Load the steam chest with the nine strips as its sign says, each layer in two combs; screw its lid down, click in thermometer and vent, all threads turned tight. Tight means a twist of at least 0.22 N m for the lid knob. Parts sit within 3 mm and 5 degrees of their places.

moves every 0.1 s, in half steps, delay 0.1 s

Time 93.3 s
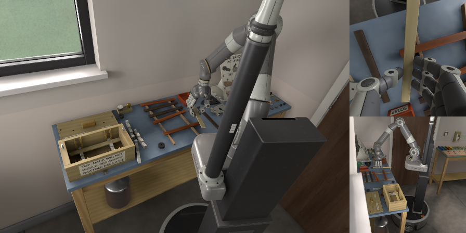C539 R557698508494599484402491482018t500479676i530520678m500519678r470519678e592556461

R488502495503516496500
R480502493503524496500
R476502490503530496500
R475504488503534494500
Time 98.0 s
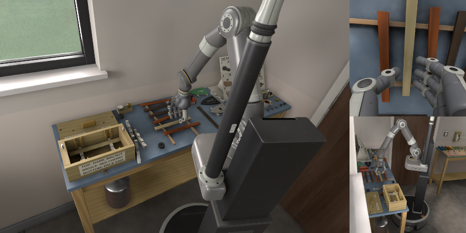C539 R530702497497600503449496586030t500472676i530526678m500525678r470525678e563552449

R441484466501500497500
R446494468
R460496476500502500500
R480498488500502500500
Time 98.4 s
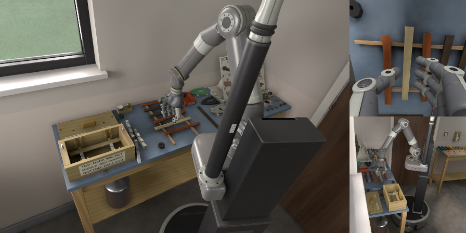C539 R519697491498600504449496586030t500472676i530526678m500525678r470525678e560550443

hold
hold
hold
R519510510
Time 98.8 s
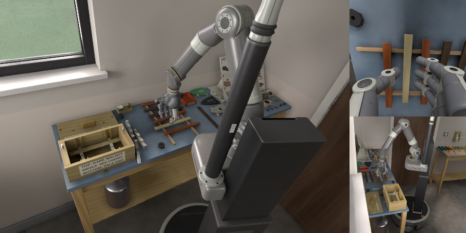C539 R516697490498600504450496587030t500472676i530526678m500525678r470525678e558550442

R536522519
R539532522
R530538518
R515538508
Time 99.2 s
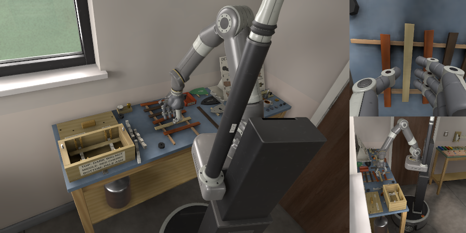C539 R523703494498600503450496587030t500472676i530526678m500525678r470525678e559553448

R504534503
R500520500
R500506500
hold
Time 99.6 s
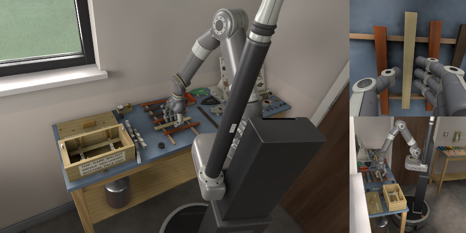C539 R524709494498600503450496587030t500472676i530526678m500525678r470525678e557555451

hold
Rt500504500i500496500m500495500r500495500
Rt500505500
Rt500505500i500496500m500494500r500495500
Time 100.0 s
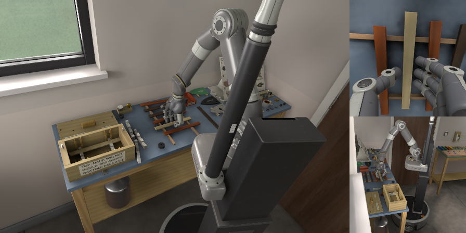C539 R524709494498600504450496586027t500474676i530524678m500524678r470524678e557555451

Rt500505500i500496500m500494500r500495500
Rt500505500i500496500m500494500r500495500
Rt500500499i500496501m500499500r500495500
Rt500500499i500499500m500500499r500500499
Rt500504499m500497499r500498499
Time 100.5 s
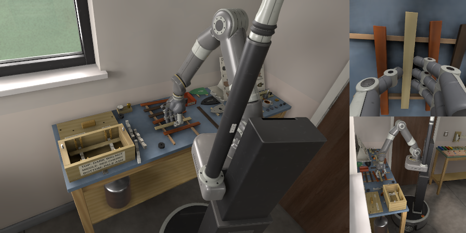C539 R524708494498600504450496586020t500476676i530520679m500519679r470518679e557555451

Rt500508498i500499499m500495499r500498499
Rt500510497i500497499m500494499r500496499
R500498500m500494498
R500492500r500495499
R500482500
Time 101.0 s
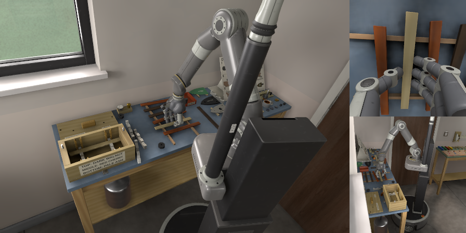C539 R524708494498600504450496587018t500478676i530520678m500519679r470518678e557555451

R500470500
R500462500
R500460500
R500462500
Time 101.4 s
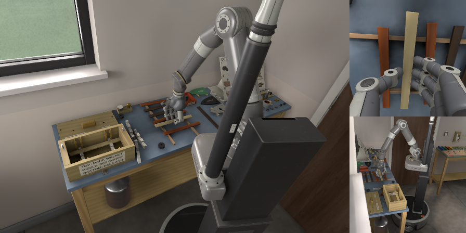C539 R524703494498600504450496586018t500478676i530520678m500519679r470518678e560552447

R500476500
hold
R500500500
hold
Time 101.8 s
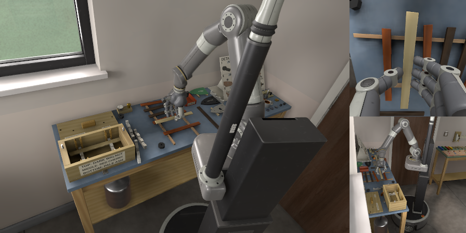C539 R524697494498600504450496586018t500478676i530520678m500519679r470518679e562550444

R500496500
R500476500
R496456497
R479438482
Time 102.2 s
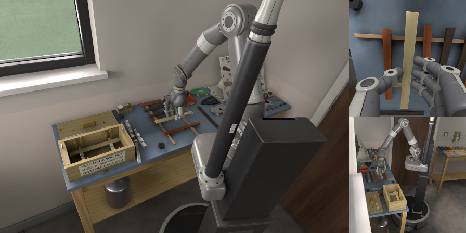C539 R524694494498600504450496587018t500478676i530520678m500519679r470518679e564548441

R457432466
R436444453499498498500
R422462444
R415476439496500497500i500496498r500496498
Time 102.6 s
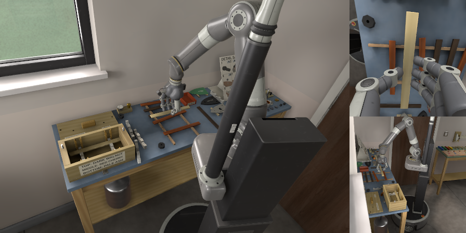C539 R515682488498600504450496586018t500478676i530520678m500519679r470518679e565544433

R415484435
R415490435497498499500
R416490436
R413490436497500499500
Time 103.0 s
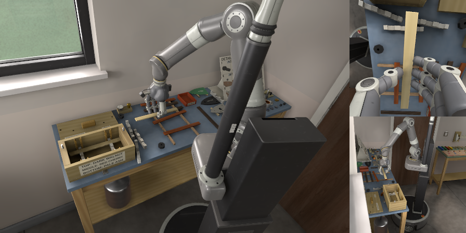C539 R494678472500600502449498586018t500478676i530519678m500518679r470518678e557545429

R413490436
R413490436498500501500
R414490437498498501500
R415490435497498499500
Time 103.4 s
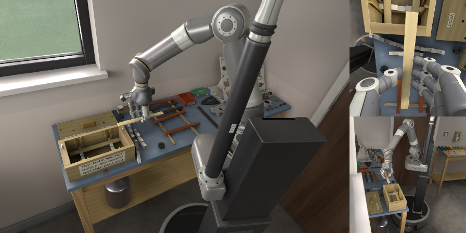C539 R478676459500600501449499586018t500478676i530519678m500518679r470518678e551548428

R415490435
R413490436498500501500
R416490436496500502500
R416492436497498499500
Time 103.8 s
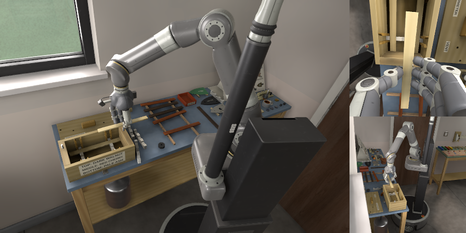C539 R459673445501600499449501586018t500478676i530519678m500518679r470518678e540552427

R416498436497498499500
R417510438
R428522446498500501500
R453534464
